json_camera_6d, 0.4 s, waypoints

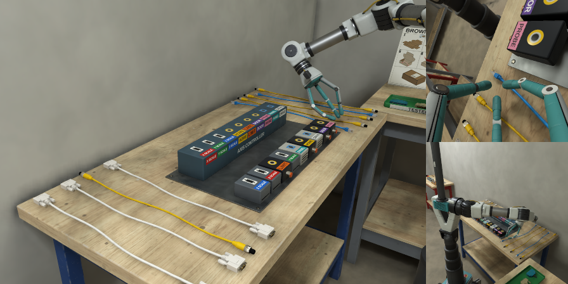R 453 -99 1398, 52 83 -21, -47 48 74, 22, tips 0 -17 200, 15 9 199, -15 8 199. Base. Camera 532, 0 -91 -41
{"arm": {"position": [0.453, -0.099, 1.398], "rotation": [-0.719, 0.284, -0.634, -0.467, 0.479, 0.743], "gripper": 0.022, "thumb": [0.000, -0.017, 0.200], "index": [0.015, 0.009, 0.199], "middle": [-0.015, 0.008, 0.199]}, "base": [0.000, 0.000, 0.000]}

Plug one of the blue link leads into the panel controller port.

{"arm": {"position": [0.465, -0.093, 1.392], "rotation": [-0.719, 0.284, -0.634, -0.472, 0.469, 0.746], "gripper": 0.022, "thumb": [0.000, -0.017, 0.200], "index": [0.015, 0.008, 0.199], "middle": [-0.015, 0.009, 0.199]}, "base": [0.000, 0.000, 0.000]}
